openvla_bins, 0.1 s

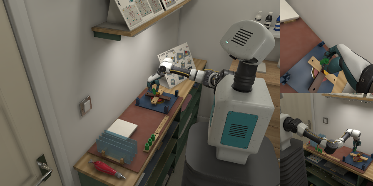R 102 -21 1578, 13 85 51, -96 -1 27, 16, tips 15 31 124, 24 63 126, 6 62 125, -10 43 56, -22 42 51. Base. Camera 970, -1 -84 -54

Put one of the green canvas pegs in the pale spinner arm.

135 120 140 129 133 135 5 128 128 128 128 128 128 128 128 128 128 128 128 128 128 128 128 128 128
